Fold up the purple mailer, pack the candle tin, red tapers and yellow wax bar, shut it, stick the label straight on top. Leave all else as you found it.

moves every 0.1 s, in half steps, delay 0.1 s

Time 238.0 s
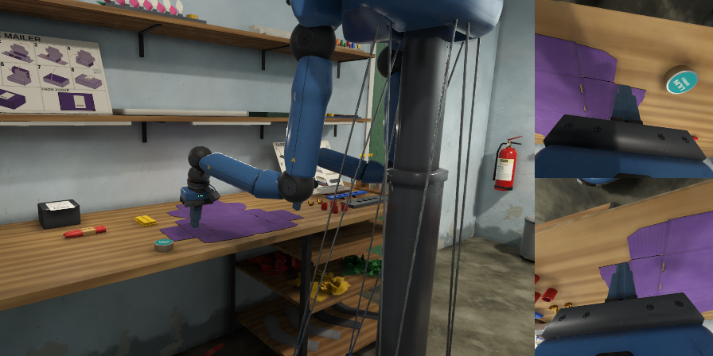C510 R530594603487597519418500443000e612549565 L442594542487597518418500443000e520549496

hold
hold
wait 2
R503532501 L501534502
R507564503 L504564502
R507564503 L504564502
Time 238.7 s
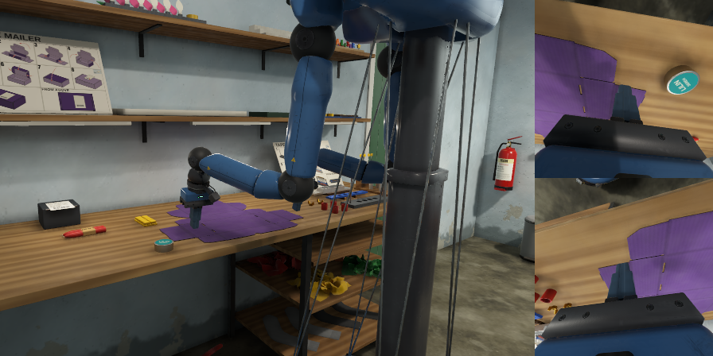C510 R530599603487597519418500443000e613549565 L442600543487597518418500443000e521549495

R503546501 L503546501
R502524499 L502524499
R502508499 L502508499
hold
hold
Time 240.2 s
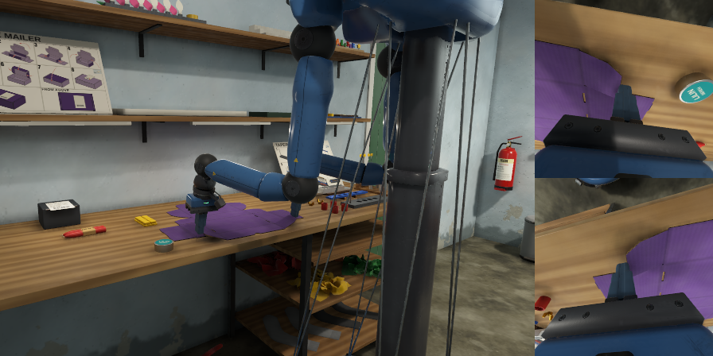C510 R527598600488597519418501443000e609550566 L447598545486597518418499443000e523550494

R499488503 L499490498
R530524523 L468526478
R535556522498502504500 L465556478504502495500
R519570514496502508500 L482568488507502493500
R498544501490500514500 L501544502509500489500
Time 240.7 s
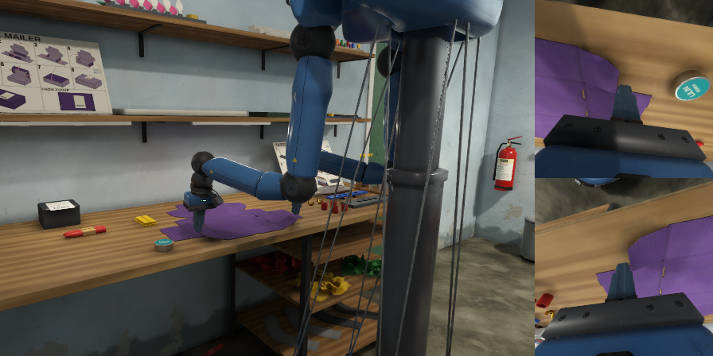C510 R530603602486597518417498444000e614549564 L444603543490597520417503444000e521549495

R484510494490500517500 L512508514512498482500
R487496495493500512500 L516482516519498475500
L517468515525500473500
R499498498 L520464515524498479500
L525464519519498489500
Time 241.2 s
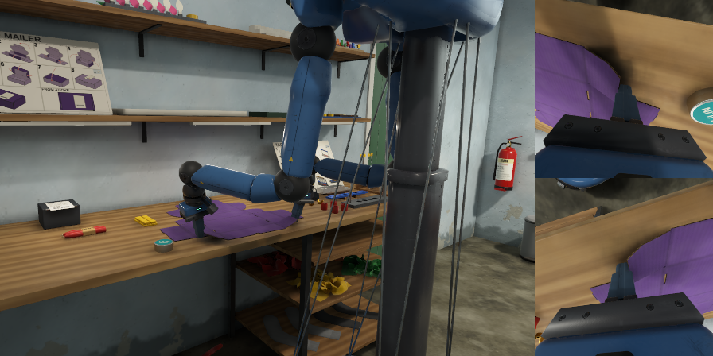C510 R528606602477597512418487444000e615549563 L447602547508593536421528446000e517549496

L531468525514496500500
L539472529511496505500
L548480528507498503500
R497498499499500503500 L555488523
R491484497491500516500 L554500526
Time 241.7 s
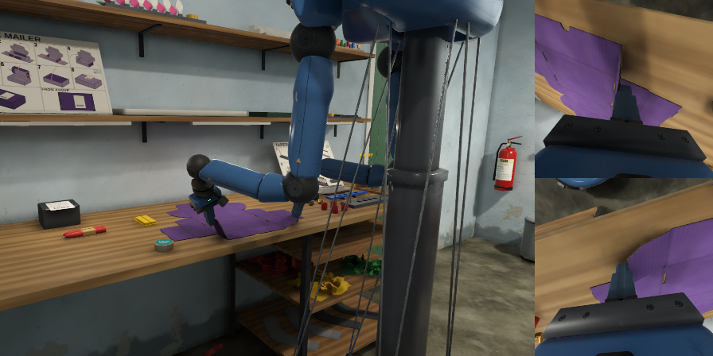C510 R528606602477597512418487444000e615549563 L457594553507588546422534447000e526550493

R484470491484500530500 L549512529
R479464487489502530500 L544526528
R474464484499504523500 L539534525499500503500
R467468479506504515500 L527538518490500514500
R460474477508504509500 L518538512482500527500
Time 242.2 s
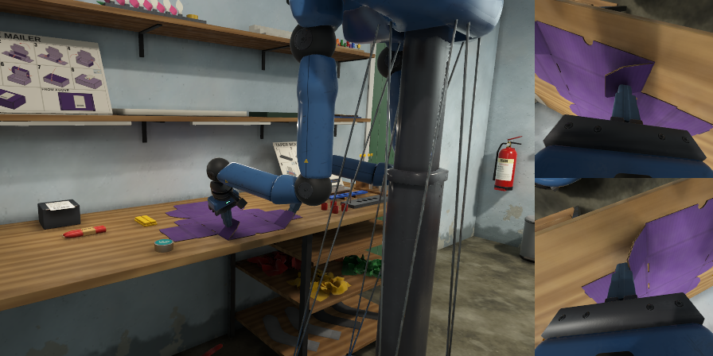C510 R523598598457590506422466447000e620548561 L469600561505589545422532446000e532549488

R457480466 L510526508482500527500
R457488459 L504516502487500521500
R456500460500500500500
R452512465 L500510500498500501500
R455526470
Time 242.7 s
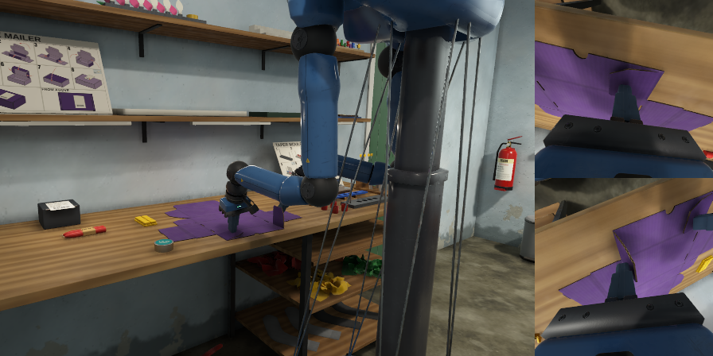C510 R512594590454588510422466447000e616549565 L471604562488593534418510444000e534549485

R461538475501500497500
R472540483510500486500
R482536488516500474500
R489526495516500474500
R497512499510500483500 L497506499502500496500
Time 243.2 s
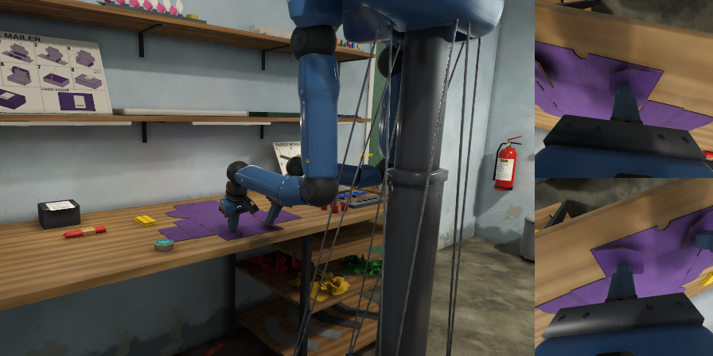C510 R503603583464592517419478445000e604550568 L471604562489593534418510444000e534549485

R510478508492500510500 L488480493513500477500
R524446518476500536500 L474450484525500461500
R542430530481500530500 L458430473521500471500
R554434536493500512500 L449434464
R558452538 L443454459
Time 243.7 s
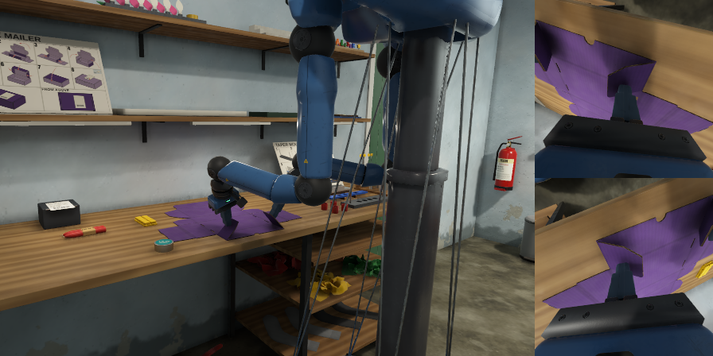C510 R508595587455589511422467447000e613549567 L466595559507589546422534447000e530550490

R556472544 L435472462
R544490564501500497500 L422490481497500502500
R529500585503500493500 L411500505493500505500
R498508593504498488500 L414508534488500508500
R472512594505498482500 L422512560485502510500
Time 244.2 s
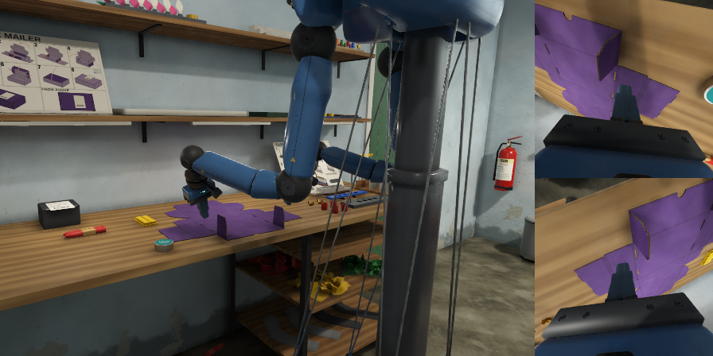C510 R521589605457590511421469447000e613549563 L444589553506590544422531446000e512548499

R459514596507500478500 L427514574483502514500
R454514596507500478500 L429514577481500515500
R452512596507500478500 L432514578481500515500
R452512593507500478500 L432512578481502515500
R454512589507498478500 L432512578483502514500
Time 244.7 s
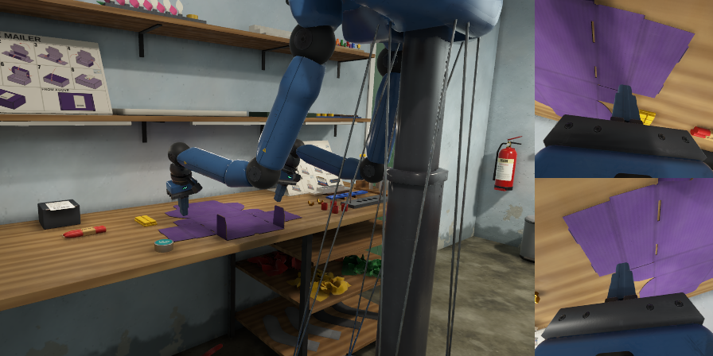C510 R509593631475596515418488444000e586547580 L424593573495596528418512444000e492540515

R459510581505498479500 L437510572485500513500
R474504551504500488500 L463506545490500510500
R491500518502500496500 L487502516
R500500500
R501496497503500501500 L502496499
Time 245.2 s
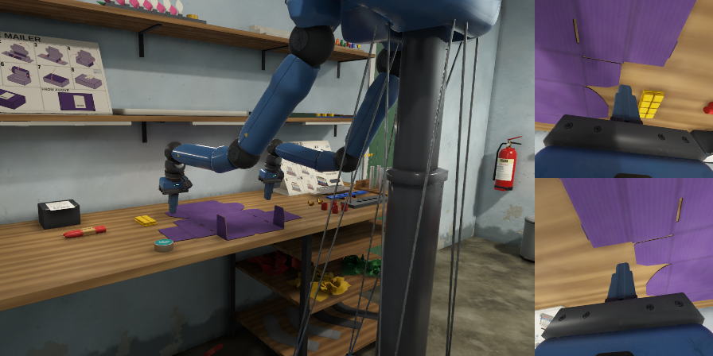C510 R501595646487598518417500444000e574542589 L413595586488598518417500444000e484531526

R502498499
hold
hold
L500500500
hold
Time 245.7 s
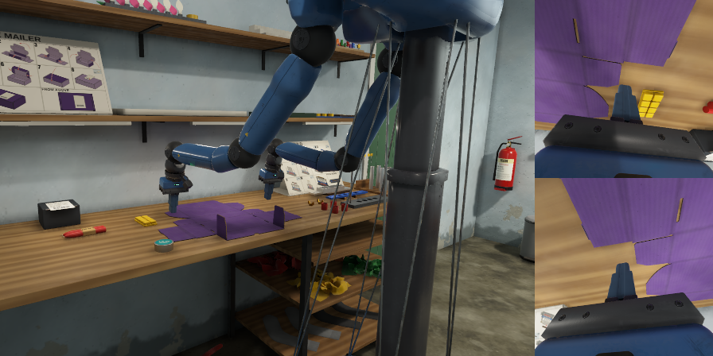C510 R501595646487597519417500444000e574542589 L413595586488597519417500444000e484531526

hold
R502498499 L503498498
R503498501
hold
hold
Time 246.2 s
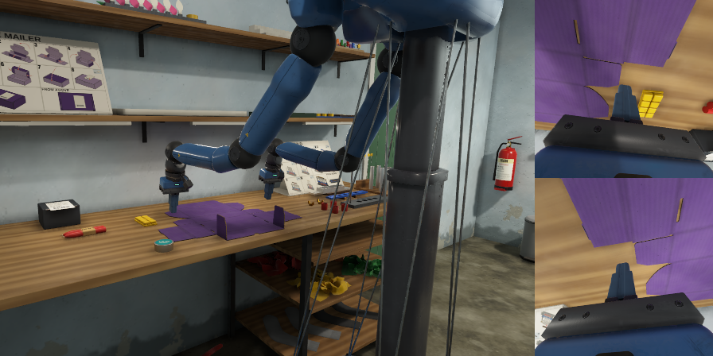C510 R502594646487597519417500443000e575542589 L414595586488597519417500444000e484532526

hold
R493530497500498500500 L497528492500498500500
R488558496 L494556487500496500500
R489560498500498500500 L496560491
R493544497 L498544497
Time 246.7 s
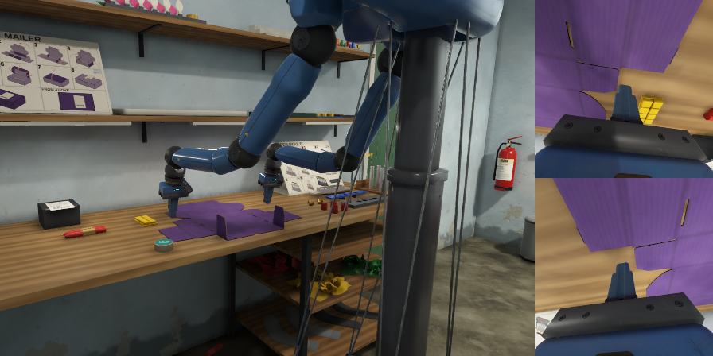C510 R501601645487597519418500443000e574542589 L413601584488597518418500443000e483531526

R494524495 L504522502
R491506494 L509506506
R490500492 L512502507
R489498491 L511498509
R491488494 L507488507
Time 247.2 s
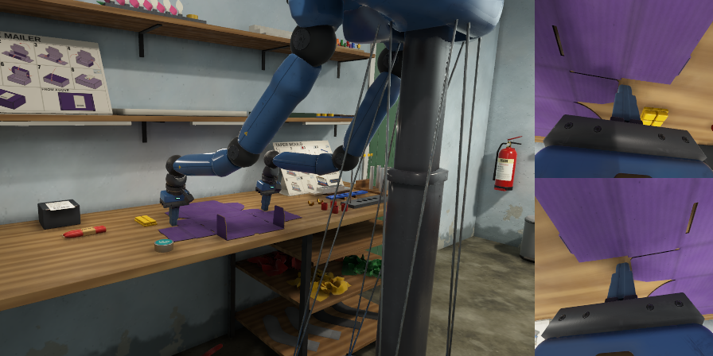C510 R498607644487597519418500442000e572541589 L415607585487597518418500442000e484531526

R493474497 L506474505500500500500
R488458493 L512460507
R484450487 L518452509
R476448482 L526452516
R476458482 L526460516
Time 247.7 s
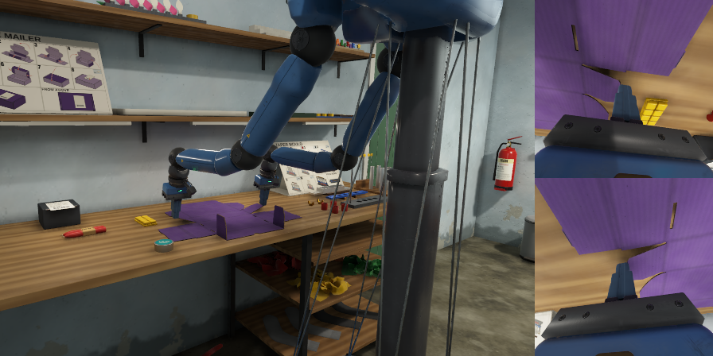C510 R496598642488597519418501442000e570541589 L417597587486597518418499442000e487533526

R501488502 L499490498
R530524523 L468526478
R534556525496500505500 L464556476502500496500
R519570514493500507500 L481570486505500494500
R498544501492500513500 L501544502509500489500
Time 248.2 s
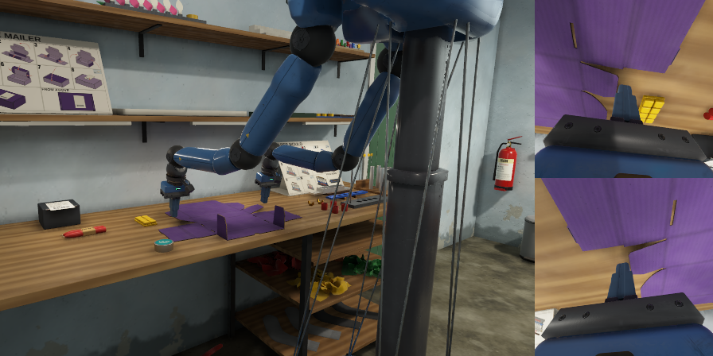C510 R499600645486597517418499442000e573542589 L414600585488598519418501442000e484532525

R486510493491500516500 L512506514515500483500
R488496493492500510500 L517480518522500475500
L517468515527498472500
R499498498 L520462515524498479500
L526464521519498489500
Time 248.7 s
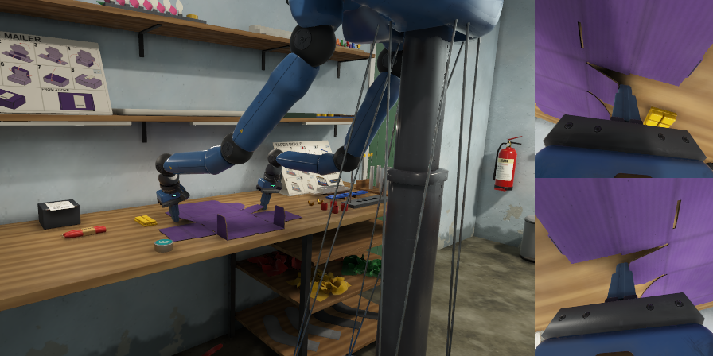C510 R497606644477597511419487443000e574542590 L416603587506594535421525444000e478528524

L532468526514496500500
L537474530511496505500
L548480528
R499498498499500503500 L556488525503498501500
R492484496492500517500 L554500526
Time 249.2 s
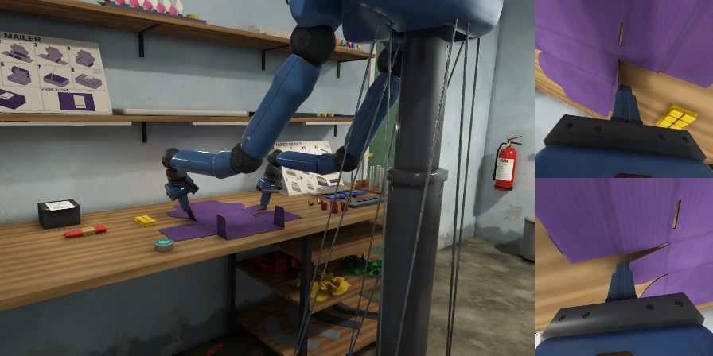C510 R497606644477597511419487443000e574542590 L427594595506589546423534446000e489536521

R484470491485502532500 L549512529
R479464487489502530500 L542524530
R474464484497502521500 L537534526499502503500
R465468480505504514500 L528538520490500514500
R460474474507504510500 L518538512481500525500
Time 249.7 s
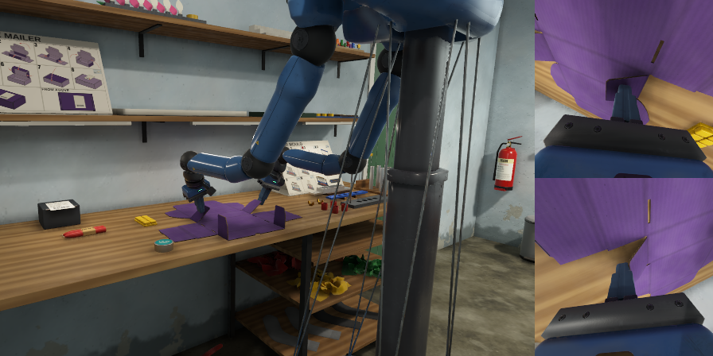C510 R492598641457590506423467445000e579544587 L439600602504589545423531445000e496539522

R459480465506502505500 L507526507482500527500
R459488458 L504516502487500521500
R456500460 L503510501492500510500
R454512464
R455526470
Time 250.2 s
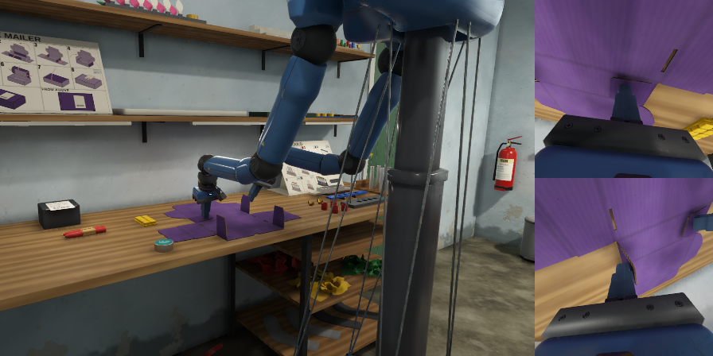C510 R480595631454588510423466445000e575543585 L441604604488593534419510442000e500539524

R461536475501500497500
R473540482510500486500
R483538490518500476500
R491528494518500473500
R497510499512500482500 L499504498502500496500
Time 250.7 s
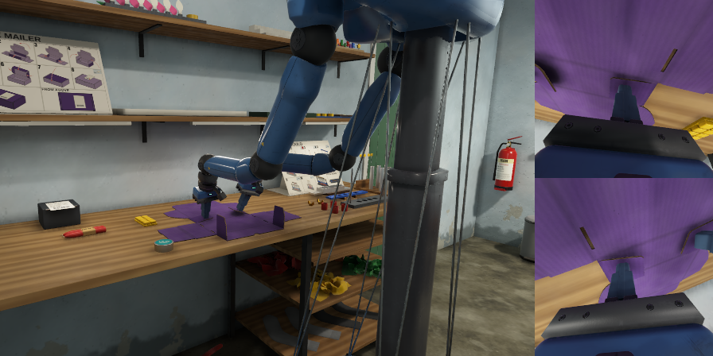C510 R472604625465592518420481443000e564539584 L441604604488593534419510443000e500539524

R508476509491500511500 L490480492516500477500
R524446518473500535500 L476448482526500460500
R542432530481500530500 L459430472521500471500
R554434536493500512500 L450432462
R559452540 L445452458
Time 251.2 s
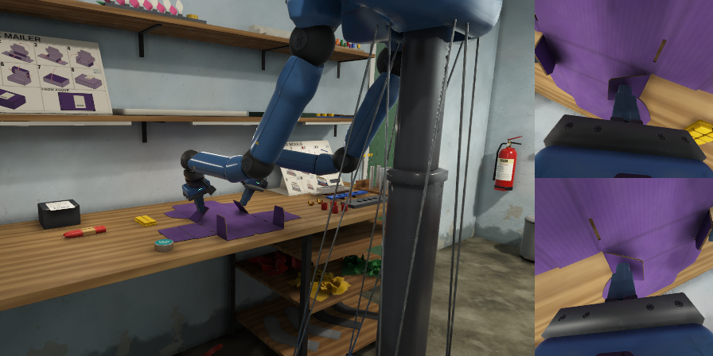C510 R477595629455589510423467446000e574543585 L436595600506589546423533445000e493538521

R563472539 L443472452
R588490522502500492500 L450492423493500505500
R613502503505498482500 L460504394485502510500
R628514495509498474500 L464514379477502516500
R633522496511498466500 L460520374470502520500
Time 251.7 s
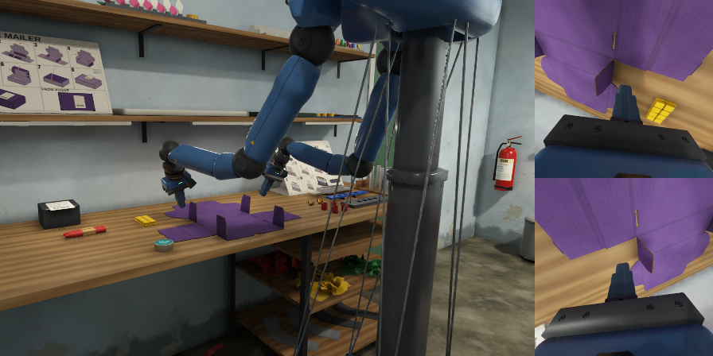C510 R503589636462592511421474444000e589548580 L420589578502592540421526444000e489539513

R633526499511498463500 L457526377469502521500
R619526501510498464500 L458526388470502520500
R574518503506500477500 L473516431480500514500
R528506502 L490506475492500506500
R506502501501500497500 L497502495
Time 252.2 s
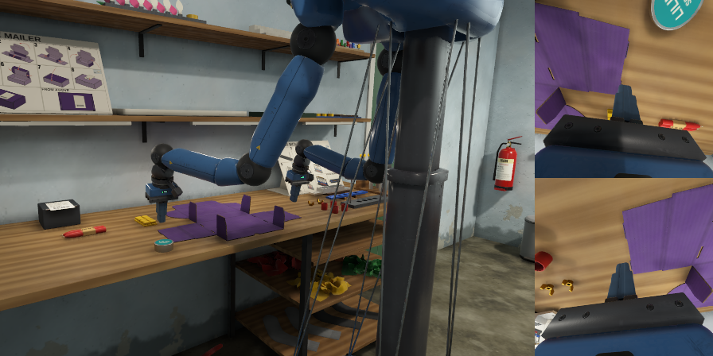C510 R530595636486597518418499442000e598549573 L412594552488597519419501442000e492541508

hold
hold
hold
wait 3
R499500503 L498500501
hold
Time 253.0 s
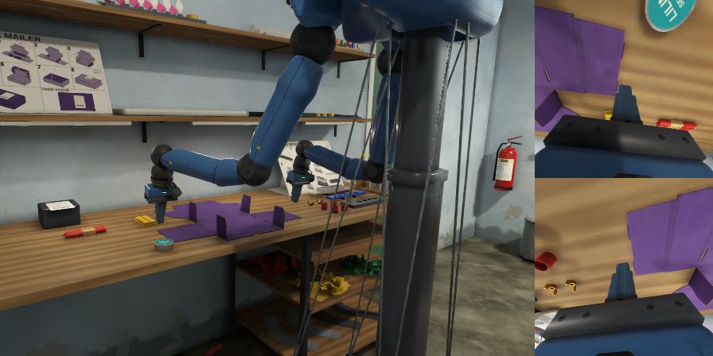C510 R530595636487597518418500442000e598549573 L411594552487597519418500442000e492541508

R500500500 L500500500
hold
R500504500 L502504499
R497530499 L501530497499498503500
R494554502500498500500 L501556494
R496556501 L501558494
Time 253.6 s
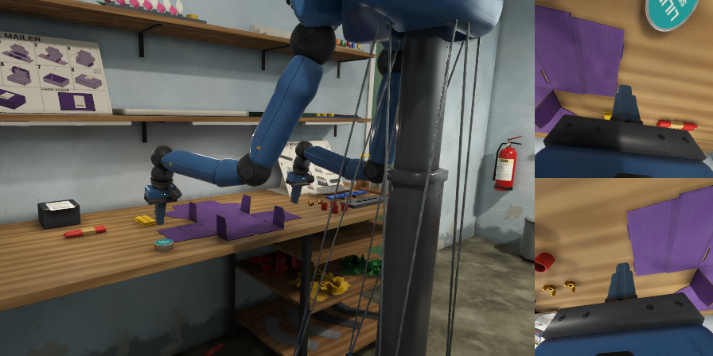C510 R530599636487597518419500442000e598549574 L411599551486597518419500442000e492541508

R496544501 L501544497
R495524496 L504524502
R490506492 L509506506
R489502491 L514502510
R487500492 L514500510
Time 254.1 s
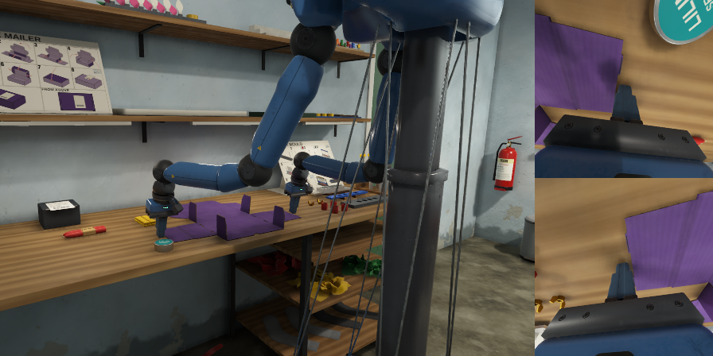C510 R528607635487597518419500441000e597549574 L412607551486597518419499441000e493542508

R488490493502500499500 L510490508498500501500
R491476494504500495500 L507478507498500504500
R487460492507500493500 L514464510495500506500
R484452487506498491500 L521456513494500509500
R476454482506498491500 L526458516492500510500
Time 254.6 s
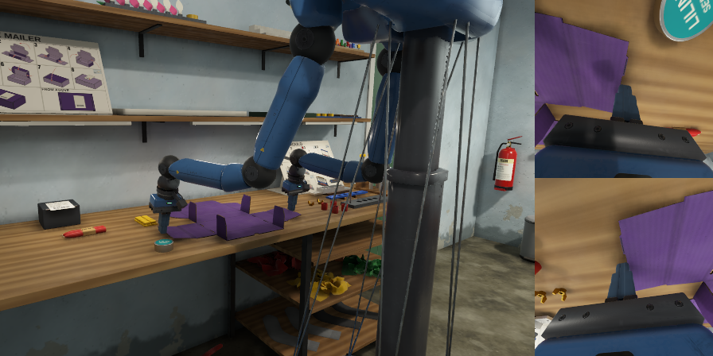C510 R527601634493597523419508442000e595549574 L414601553480597514419492441000e497543508

R472460480508500490500 L531464520491500508500
R467466476506500491500 L533470524493500507500
R467472476504500492500 L533476524495500506500
R483476490502500496500 L515480511497500502500
R498476504500496500510 L504480499500502500500
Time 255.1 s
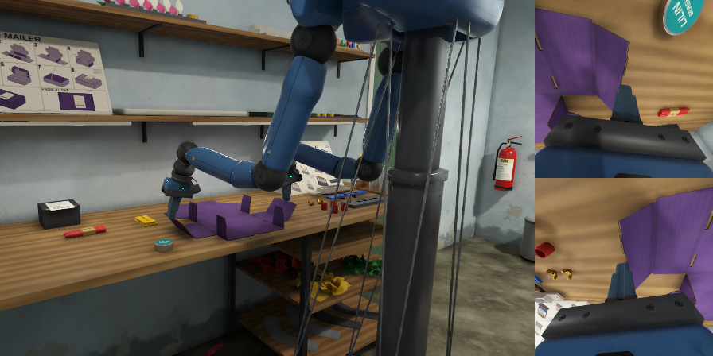C510 R521591630502596529421520442000e589548576 L420591557470595507421480442000e503545509

R480470514501478497507 L529474504502508499500
R455466519501460494509 L569472516500512500510
R434474523500444493500 L596482524498516501507
R423486526500436490510 L610494527500520500508
R420492528499432488500 L614502529500522500500
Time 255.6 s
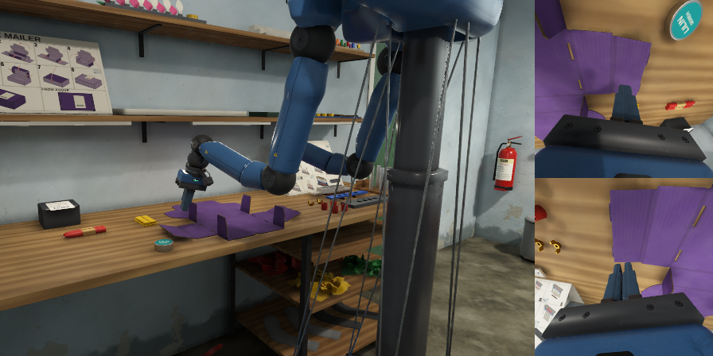C510 R509584634498595530446524419004e578545582 L436585561471595509415478451000e514548504

R419494526499430488514 L614504529500522500505
R418494525500430490500 L616504528498522501500
R419494524500430490519 L616504528498522501500
R420494525500432490500 L615506526500526500500
R420494525500432490505 L612506523500534500509
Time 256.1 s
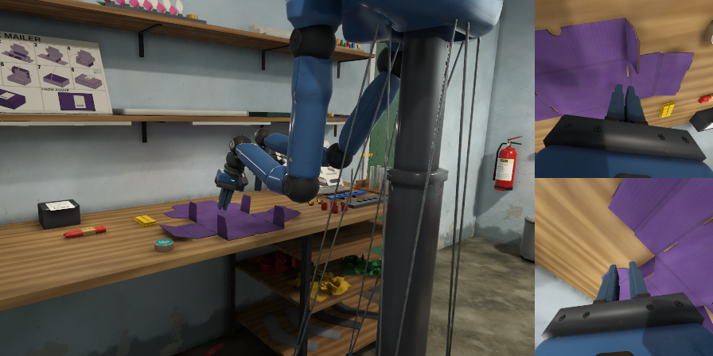C510 R489583641491596526503526404023e565538589 L465586568471595513408477468008e525550496

R420494525500430490500 L606508517497548499500
R426494523502436492500 L601510513496560501507
R454496514501460494500 L599510510497568502500
L599510507497572502507
L600510505497572502500
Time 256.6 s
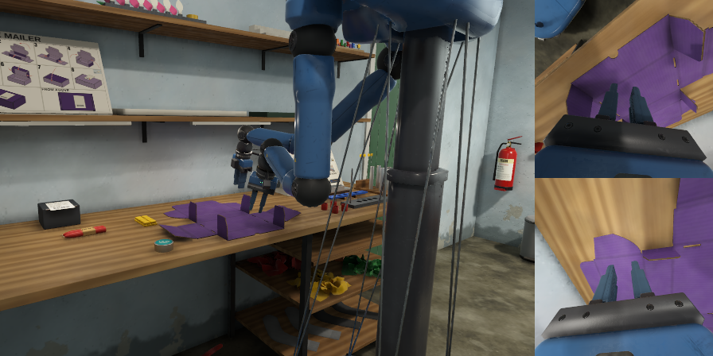C510 R470582647486597519557524421028e548525598 L496588572480595524406475521030e530549482

L601510506497572502507
L598512506497572502500
L590512504497566502500
R498500501 L556508503498542501500
L521502503500518500500
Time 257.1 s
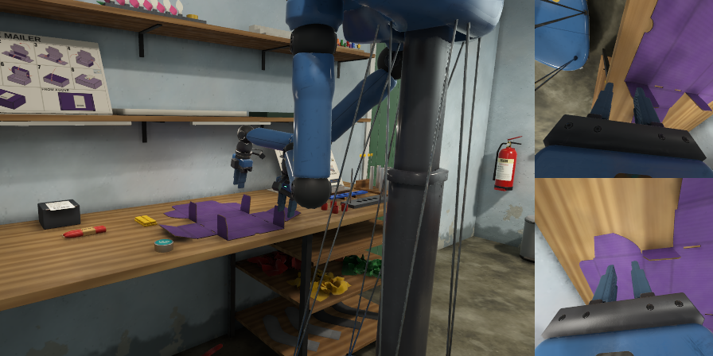C510 R470582647486597519557524421028e549525598 L522591573494596529437474573038e527549478

L506500501
L503500501
hold
hold
R499524503500498500500 L502520506
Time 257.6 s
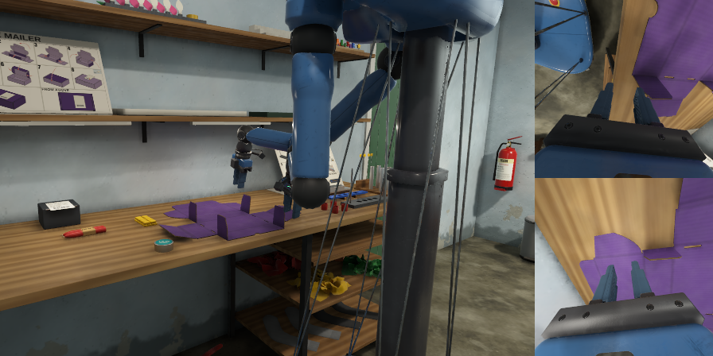C510 R470582647486597519557524421028e548525598 L523591573495596529440474576038e527549477

R498548504 L504542509
R498552504500498500500 L503546508
R500542500 L501536504499498498500
R506524491 L496522508
R511506485 L490508514500500500503
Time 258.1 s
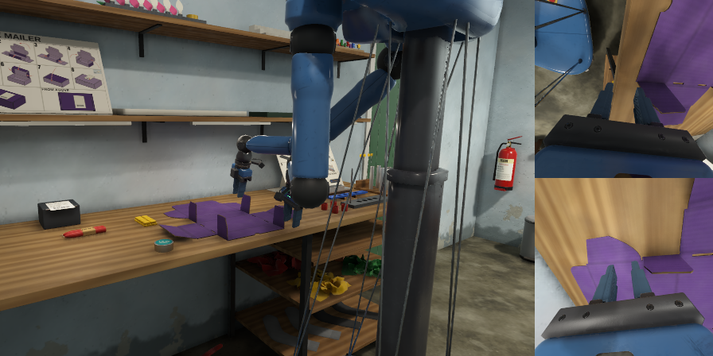C510 R470593647486597519558524422028e548524599 L523601575495596528439475575038e527549478

R511498488 L490494514503500505500
L492484510506500508506
R501502497500500500500 L490478514510498510500
R501504497 L486476519511498512505
L482476524512498514500
